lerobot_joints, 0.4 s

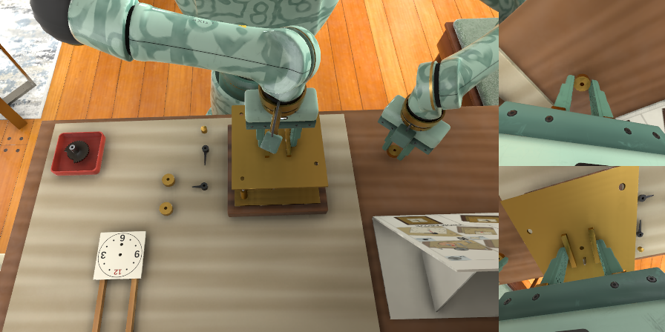R joints 121 7 -100 92 -104 98 52, 489 25 141, 0 0 -100, 0 -100 0, 48. L joints 80 62 -70 121 -140 113 156, 462 280 38, 1 0 -100, 68 73 1, 26. Torso joints 188. Base. Camera 818 -17 706, -44 -2 -90, 2 100 -3
{"right_j1.pos": 121.4, "right_j2.pos": 7.4, "right_j3.pos": -100.4, "right_j4.pos": 91.8, "right_j5.pos": -104.3, "right_j6.pos": 98.0, "right_j7.pos": 51.8, "right_grip.pos": 43, "left_j1.pos": 79.7, "left_j2.pos": 61.8, "left_j3.pos": -70.4, "left_j4.pos": 120.5, "left_j5.pos": -139.9, "left_j6.pos": 113.4, "left_j7.pos": 155.8, "left_grip.pos": 23, "t1.pos": 188.3, "forward.pos": 0.0, "left.pos": 0.0, "turn_left.pos": 0.0}

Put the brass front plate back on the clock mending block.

{"right_j1.pos": 120.8, "right_j2.pos": 7.6, "right_j3.pos": -100.8, "right_j4.pos": 92.4, "right_j5.pos": -105.0, "right_j6.pos": 97.1, "right_j7.pos": 52.3, "right_grip.pos": 34, "left_j1.pos": 79.7, "left_j2.pos": 61.8, "left_j3.pos": -70.4, "left_j4.pos": 120.6, "left_j5.pos": -139.9, "left_j6.pos": 113.4, "left_j7.pos": 155.9, "left_grip.pos": 0, "t1.pos": 188.5, "forward.pos": 0.1, "left.pos": 0.1, "turn_left.pos": 0.0}
